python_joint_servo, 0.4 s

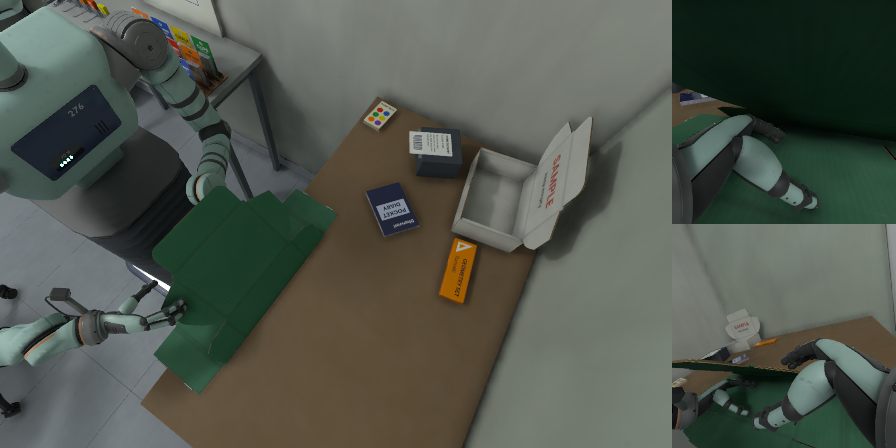R joints 9 56 -11 129 84 -30 56, 433 -151 899, 3 92 -38, 99 2 12, 70, tips 13 -2 105, 18 80 106, 4 82 105. L joints 21 12 -35 117 4 -78 116, 497 19 795, 43 -61 -67, -85 -52 -7, 80, tips 14 6 104, 18 -85 105, 6 -87 106. Torso joints 177. Base. Camera 806 -107 1574, -22 37 -90, 85 53 1
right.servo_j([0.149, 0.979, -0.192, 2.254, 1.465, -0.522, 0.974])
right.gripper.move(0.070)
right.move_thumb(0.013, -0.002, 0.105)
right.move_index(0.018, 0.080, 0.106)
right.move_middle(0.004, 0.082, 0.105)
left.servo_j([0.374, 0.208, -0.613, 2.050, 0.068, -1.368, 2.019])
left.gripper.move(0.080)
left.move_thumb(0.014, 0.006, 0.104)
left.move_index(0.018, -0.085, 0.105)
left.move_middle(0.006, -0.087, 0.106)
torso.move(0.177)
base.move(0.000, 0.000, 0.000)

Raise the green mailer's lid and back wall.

right.servo_j([0.269, 0.917, -0.184, 2.224, 1.239, -0.602, 1.064])
right.gripper.move(0.069)
right.move_middle(0.004, 0.079, 0.105)
left.servo_j([0.376, 0.204, -0.615, 2.024, 0.059, -1.361, 2.026])
left.gripper.move(0.064)
left.move_thumb(0.009, 0.002, 0.104)
left.move_index(0.018, -0.086, 0.105)
left.move_middle(-0.003, -0.079, 0.106)
